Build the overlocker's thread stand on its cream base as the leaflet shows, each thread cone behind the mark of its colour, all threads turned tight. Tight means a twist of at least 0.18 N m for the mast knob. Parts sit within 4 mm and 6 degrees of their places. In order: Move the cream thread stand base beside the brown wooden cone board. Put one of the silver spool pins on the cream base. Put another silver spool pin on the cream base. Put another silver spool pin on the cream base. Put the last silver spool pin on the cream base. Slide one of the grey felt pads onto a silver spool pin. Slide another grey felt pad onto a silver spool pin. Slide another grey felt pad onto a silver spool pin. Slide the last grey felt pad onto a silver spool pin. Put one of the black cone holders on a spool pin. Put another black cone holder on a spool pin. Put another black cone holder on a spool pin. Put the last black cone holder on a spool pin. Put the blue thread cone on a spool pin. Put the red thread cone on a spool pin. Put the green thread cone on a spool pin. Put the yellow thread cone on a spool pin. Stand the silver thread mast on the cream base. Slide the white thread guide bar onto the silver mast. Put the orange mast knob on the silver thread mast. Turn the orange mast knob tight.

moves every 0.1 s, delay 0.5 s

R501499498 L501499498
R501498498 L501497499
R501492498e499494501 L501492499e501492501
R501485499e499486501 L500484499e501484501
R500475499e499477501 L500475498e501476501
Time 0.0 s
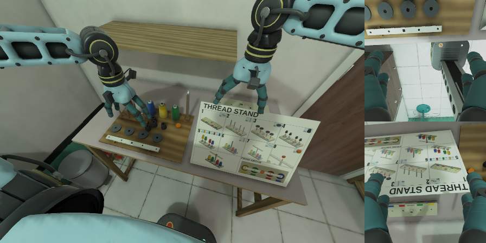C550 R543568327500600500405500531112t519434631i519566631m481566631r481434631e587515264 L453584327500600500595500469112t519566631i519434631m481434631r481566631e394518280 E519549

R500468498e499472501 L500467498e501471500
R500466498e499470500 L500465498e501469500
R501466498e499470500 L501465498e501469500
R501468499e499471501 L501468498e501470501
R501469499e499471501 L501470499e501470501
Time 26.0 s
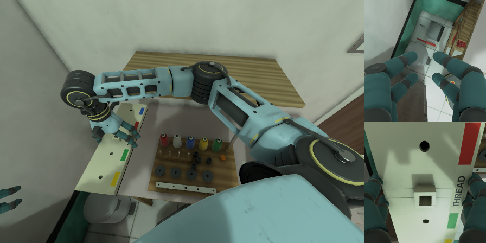C553 R443605309500600501599500490112t519436631i519564631m481564631r481436631e519555323 L375610262487587548597500526021t519519631i519481631m481481631r481519631e406594169 E470552

hold
hold
hold
hold
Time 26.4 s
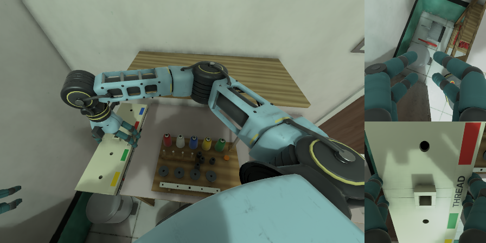C553 R443605309500600501599500490112t519436631i519564631m481564631r481436631e519555323 L375610262487587548597500526021t519519631i519481631m481481631r481519631e406594169 E470552

hold
R504507499
R503523499
R501542500
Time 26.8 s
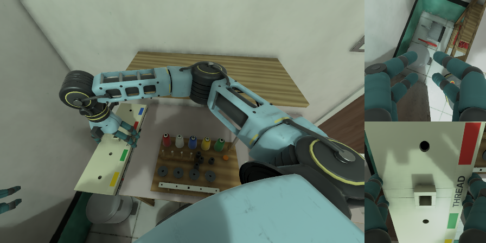C553 R442605309500600501599500490112t519436631i519564631m481564631r481436631e518555323 L374610262487587548596500526021t519519631i519481631m481481631r481519631e405594169 E470552

R501554500
R501559500
R502562499
R503561499
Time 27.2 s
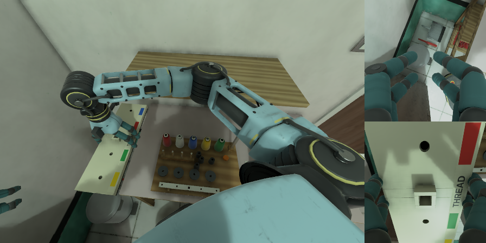C553 R442608309500600501599500490112t519436631i519564631m481564631r481436631e517557323 L374610262487587548596500526021t519519631i519481631m481481631r481519631e405594170 E470552

R503561499
R502559499
R502558499
R502556499
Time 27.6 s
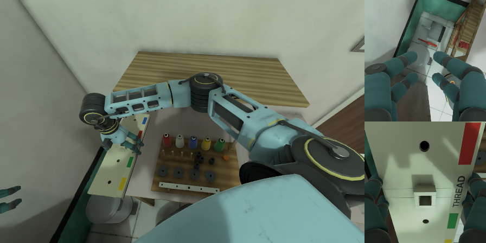C553 R442627309501600501599500489112t519436631i519564631m481564631r481436631e518565322 L374610262487587548596500526021t519519631i519481631m481481631r481519631e405594169 E470552

R502555499
R502554499
R502552498
R502545498
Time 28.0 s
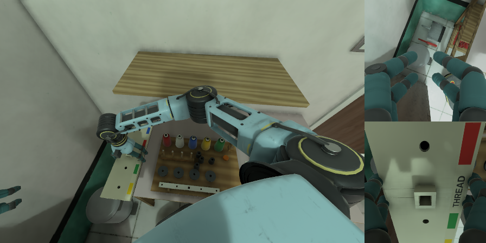C553 R442647310501600500599500490112t519436631i519564631m481564631r481436631e516574318 L374610262487587548596500526021t519519631i519481631m481481631r481519631e405594169 E470552

R501536498
R501521498
hold
hold
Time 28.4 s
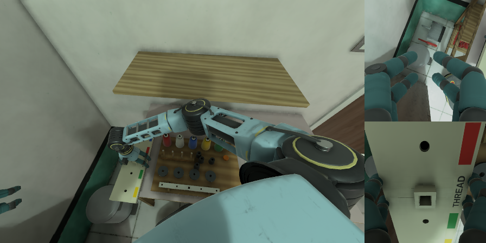C553 R442666310501600500599499490112t519436631i519564631m481564631r481436631e513582312 L374610262487587548596500526021t519519631i519481631m481481631r481519631e405594169 E470552

hold
hold
hold
R500497499500499500500
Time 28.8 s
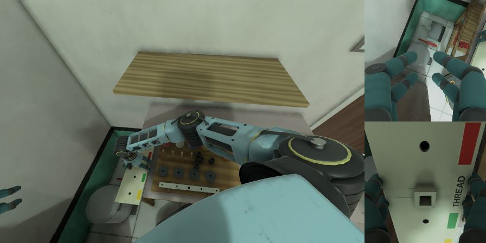C553 R442677309501600500599500490112t519436631i519564631m481564631r481436631e511587307 L374610262487587548596500526021t519519631i519481631m481481631r481519631e405594169 E470552

R500500499
R500503499
R501507499t500528504i500456503m500456503r500545503
R501505499t500509503i500485504m500485504r500515504
Rt500499500i500501500m500501500r500499500
R501497499t500497500i500503500m500503500r500497500
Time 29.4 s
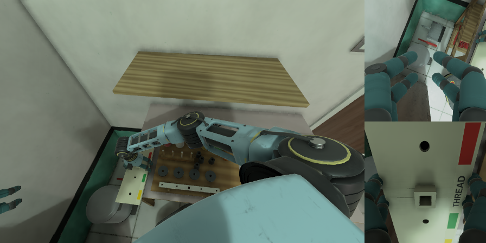C553 R442678309500600501599500490112t519436631i519564631m481564631r481436631e510588306 L374610262487587548596500526021t519519631i519481631m481481631r481519631e405594169 E470552

Rt500495499i500504499m500504499r500495499
Rt500493497i500506497m500506497r500493497
Rt500495497r500495497
Ri500503498m500503498r500497498
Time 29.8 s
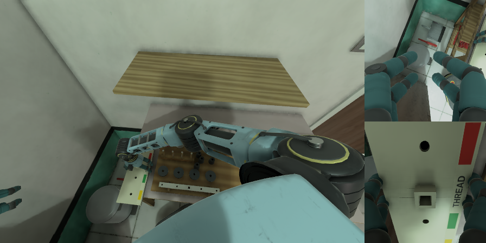C553 R442681309501600500600500490112t519436631i519565631m481565630r481436631e509589304 L374610262487587548596500526021t519519631i519481631m481481631r481519631e405594170 E470552

hold
hold
R502497499t500501500m500499500
R502488499
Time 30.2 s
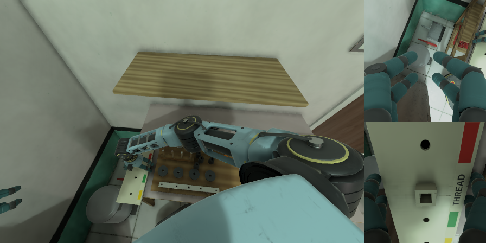C552 R441680310500600501600500491112t519429629i519571629m481571629r481429629e508589305 L373610263487586548596500526021t519519631i519481631m481481631r481519631e405594170 E470552

R501476499
R499462496
R497452491t500503502i500494503m500496502r500507503
R493444481t500509504i500488504m500491504r500513504
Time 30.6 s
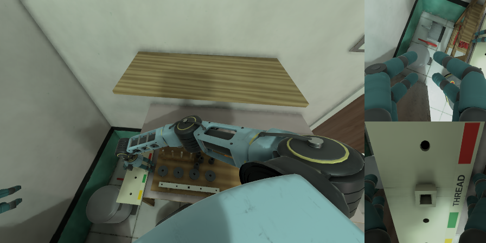C553 R441680310500600501600500490112t519428627i519572627m481572627r481428628e508589305 L373610262487586548596500526021t519519631i519481631m481481631r481519631e404594170 E470552

R489440470m500491503r500512503
R482446456t500509502i500490502m500492502r500510501 L501499499
R477456446t500512500m500488501
R473468437t500505500i500495500m500494501r500505500
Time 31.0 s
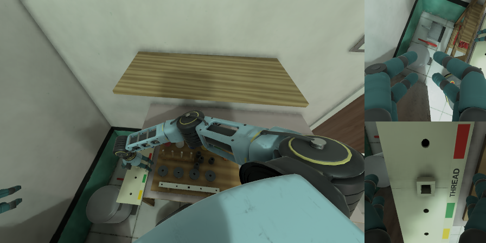C553 R440671309500600501600500490112t519429628i519572628m481571628r481429628e511585310 L373610262487586548596500526021t519519631i519481631m481481631r481519631e405594170 E470552

R472476435t500505500i500496500m500495500r500505500
R475482441t500503500i500496500m500496500
R480487453t500501500i500499500m500499500r500501500
R488492469t500507501i500490502m500490502r500510502
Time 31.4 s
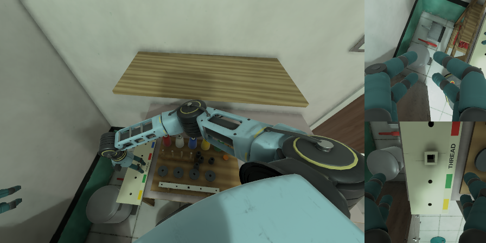C553 R436655298500600501600500490102t519441631i519560631m481561631r481442631e508579311 L373610262487587548596500526021t519519631i519481631m481481631r481519631e404594170 E470552

Rt500501500i500498500m500498500r500501500
Rt500506501i500492501m500491501r500509501
Rt500498500i500502499m500502499r500497499
hold
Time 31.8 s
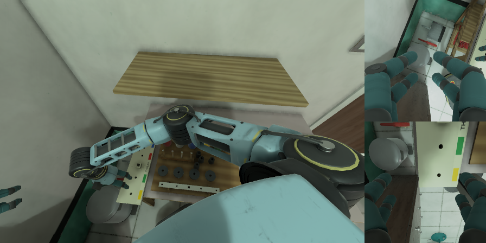C552 R428649280501600501600499490093t519446631i519555631m481555631r481446631e499577303 L373610263487586548596500526021t519519631i519481631m481481631r481519631e405594171 E470552

Rt500497499
hold
hold
hold
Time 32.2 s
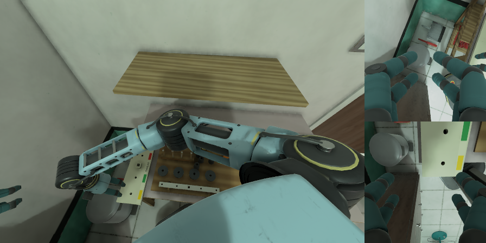C552 R426648276500600501600500490083t519450632i519550632m481549632r481451632e497577300 L374610263487586548596500526021t519519631i519481631m481481631r481519631e404594170 E470552

R501500501
hold
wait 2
R502499500
B499497493
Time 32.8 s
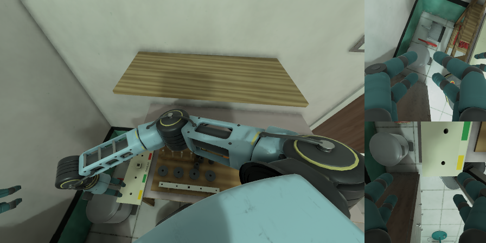C552 R426648276500600501600500490089t519447631i519553631m481552631r481447631e497577300 L373610263487586548596500526021t519519631i519481631m481481631r481519631e405594170 E470552

B497492480
B495486464
B494481451
B492476440
B491473431
